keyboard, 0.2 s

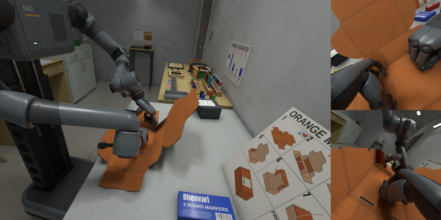R -78 454 521, 6 94 33, 13 -34 93, 0, tips 37 66 99, 25 46 64, 6 40 64, -13 38 60. L -71 436 642, -18 97 -14, -98 -16 11, 33, tips 17 -12 110, 27 -79 112, 6 -44 75, -13 -40 67. Base. Camera 1249, 4 47 88, 100 -8 0

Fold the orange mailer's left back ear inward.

R> thumb -1 -1 1 L> a4 r4 s9 q1 l6
